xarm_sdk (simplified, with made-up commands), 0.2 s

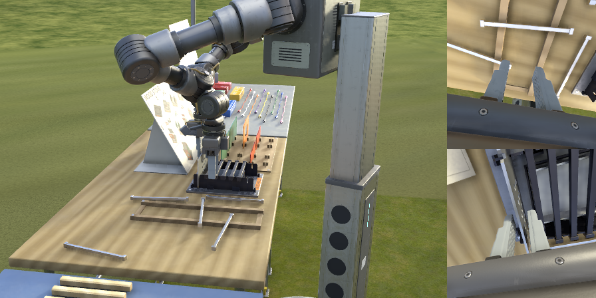R 413 54 102, 0 0 -100, -94 -35 0, 18. L 226 300 146, 0 0 -100, 35 -94 0, 33. Base. Camera -553 1608 708, 47 -83 -31, -87 -50 1
right.set_servo_cartesian([413.4, 53.5, 102.2, 179.8, 0.0, -69.3])
right.set_gripper_position(142)
left.set_servo_cartesian([225.7, 299.9, 146.3, 180.0, 0.0, 20.5])
left.set_gripper_position(256)
base.move(0.0, 0.0, 0.0)

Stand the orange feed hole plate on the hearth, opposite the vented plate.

right.set_servo_cartesian([414.5, 49.9, 127.5, 179.9, -0.1, -69.3])
left.set_servo_cartesian([225.8, 299.8, 146.5, 180.0, 0.0, 20.5])
